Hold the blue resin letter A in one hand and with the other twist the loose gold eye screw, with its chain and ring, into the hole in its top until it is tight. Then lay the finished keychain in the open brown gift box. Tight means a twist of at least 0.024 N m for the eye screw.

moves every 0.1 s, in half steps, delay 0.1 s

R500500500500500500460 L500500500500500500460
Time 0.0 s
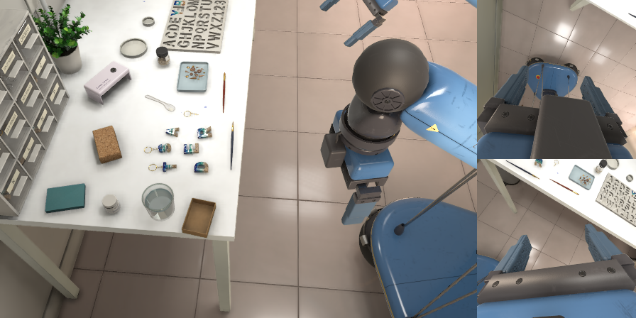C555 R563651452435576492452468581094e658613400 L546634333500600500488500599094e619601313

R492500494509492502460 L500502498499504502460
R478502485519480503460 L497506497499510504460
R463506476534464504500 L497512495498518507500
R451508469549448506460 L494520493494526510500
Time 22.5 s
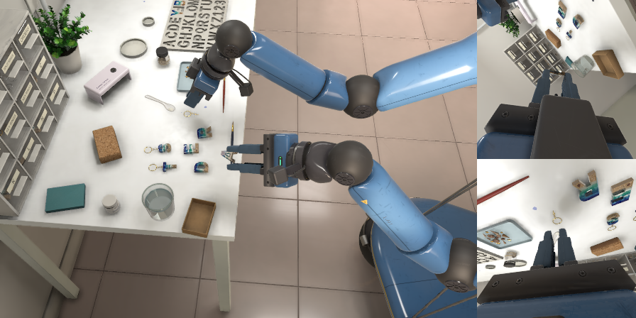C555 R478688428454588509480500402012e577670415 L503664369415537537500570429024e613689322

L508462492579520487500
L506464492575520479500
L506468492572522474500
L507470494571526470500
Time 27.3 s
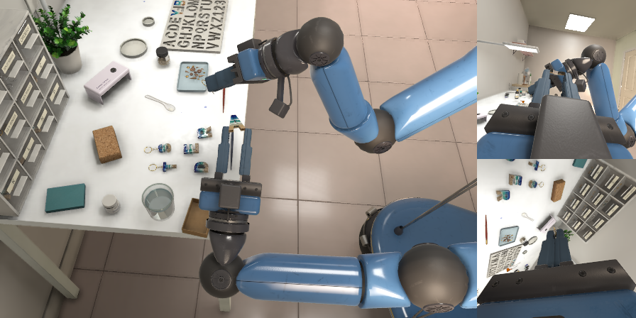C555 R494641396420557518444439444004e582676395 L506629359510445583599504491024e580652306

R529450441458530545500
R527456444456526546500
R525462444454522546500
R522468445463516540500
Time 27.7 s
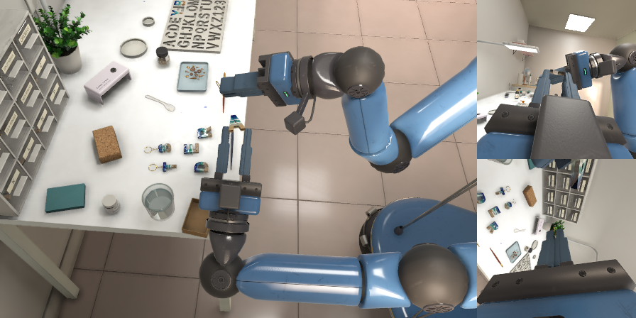C555 R501631383408533522462410480004e589680385 L506629359510445583599504491024e580652306

R518476448476508529500
R513486460487504515500
R506494474
R501498487
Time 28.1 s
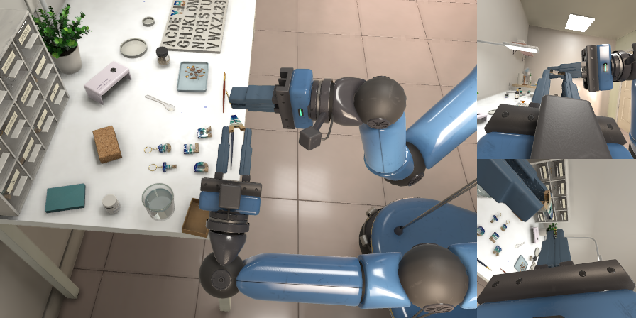C555 R504627373405520523479402498004e596684379 L506629359510445583599504491024e580652306

R501500496502498500500
hold
hold
hold
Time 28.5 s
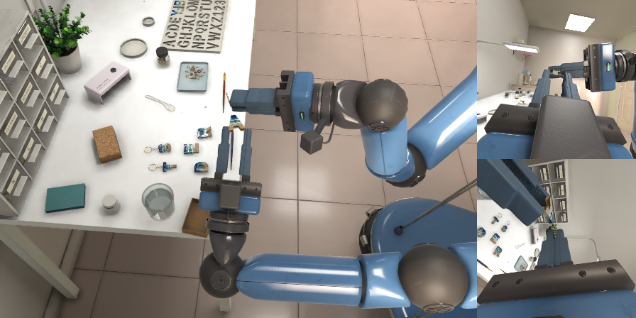C555 R504627372405520523479402497004e596683378 L506629359510445583599504491024e580653306

R501500498
R501500494498498500500
R500502492
R500502492498496499500
R502500491
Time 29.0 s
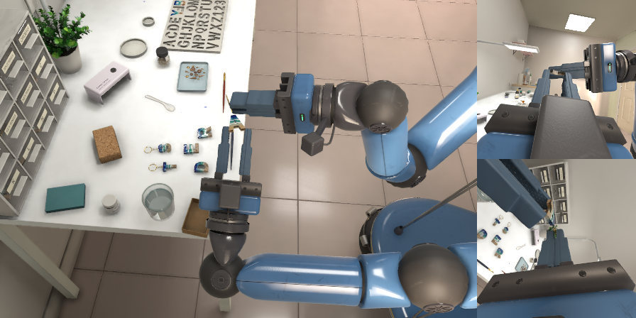C555 R504627370404520522479402497004e596684378 L506629359510445583599504491024e580653306

R502498493
R502498493
R502498493
R501498498501500496500
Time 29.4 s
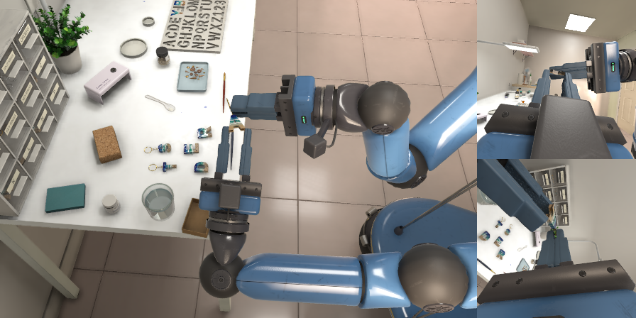C555 R505627369404521520478402498004e596683377 L506629359510445583599504491024e580652306

R501500498501500487500
R500500498503500479500
R500498498507498471500
R500498498508498465500
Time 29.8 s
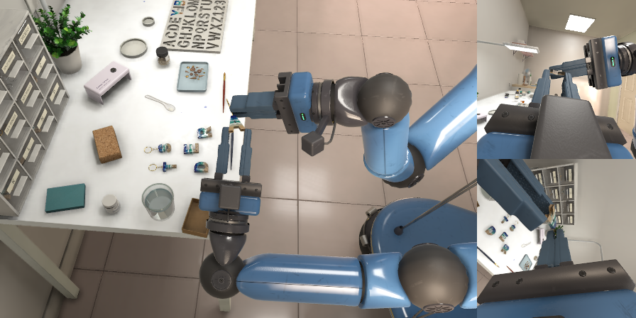C555 R505627368408532521467406496004e593680375 L506629359510444583599504491024e580653306

R501498498507500463500
R502496500506500468500
R500498500505498472500
R499498504502498483500
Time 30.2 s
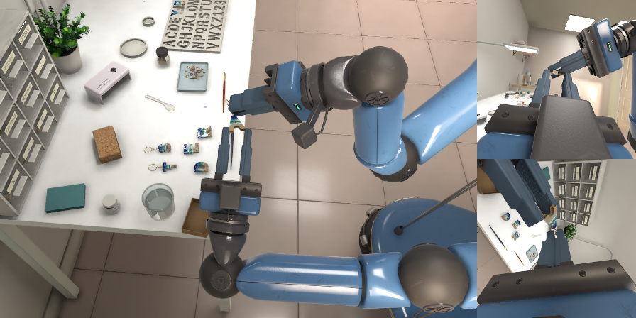C555 R505626368418553523444418491004e584668372 L506629359510444582599504491024e580653306

R499498506
hold
hold
hold
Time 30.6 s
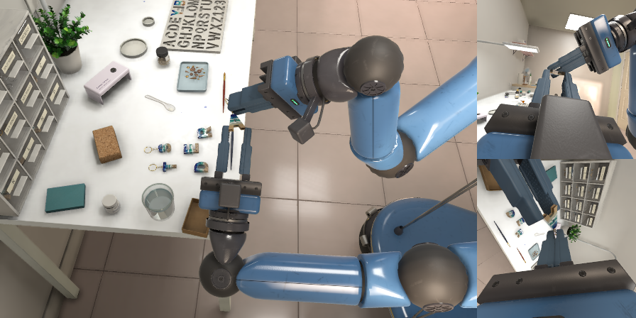C555 R504626369421557523440421490004e582665372 L506629359510445583599504491024e580653306

R499500504500502502526
hold
hold
R500498500
hold
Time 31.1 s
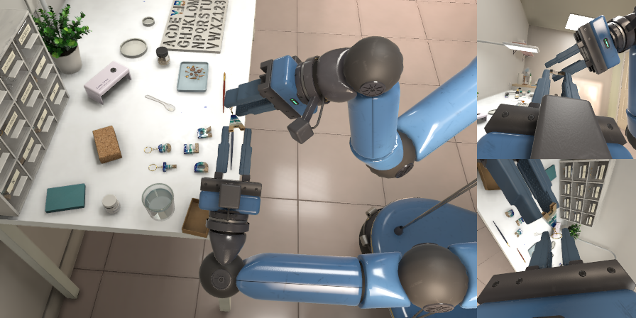C555 R504626370421556523440420490028e582665372 L506629359510445583599504491024e580653306

hold
R502500500496492501500
R501500498486480503500
R500502498475466506500
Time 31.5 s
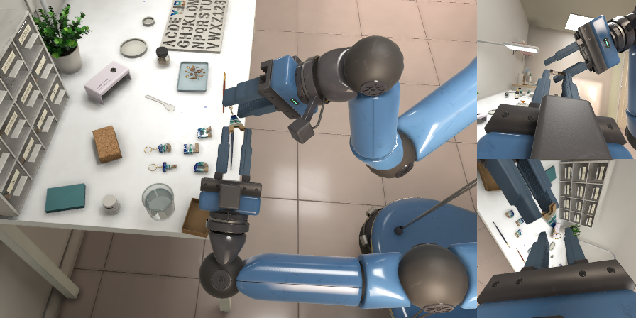C555 R504626369420556518441420489030e581666374 L506629359510445583599504491024e580653306

R499502496465454509500
R499500496461444510500
R501500494461440508500
R502500493464440505500
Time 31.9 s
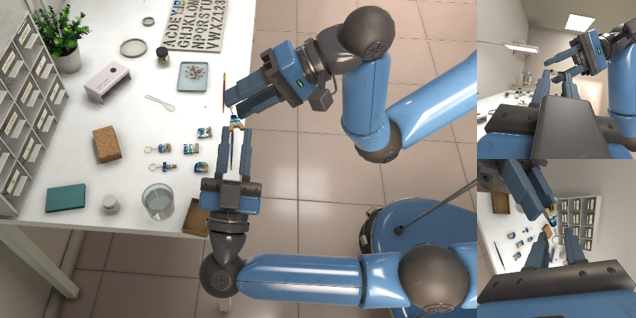C555 R504627368417550475450414491030e580673393 L506629359510445583599504491024e580653306

R502500493465438500500
R501500494465436498500
R501500494464434495500
R501500494463432491500
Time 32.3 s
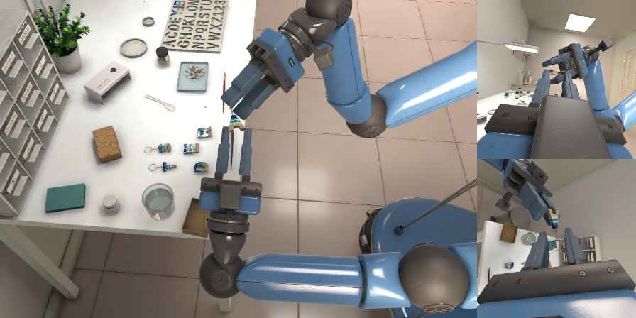C555 R504627367436540434454412492030e580674406 L506629359510445583599504491024e580653306

R501498494464432486500
R501498496465436482500
R501496496466440480500
R501496496467444483500
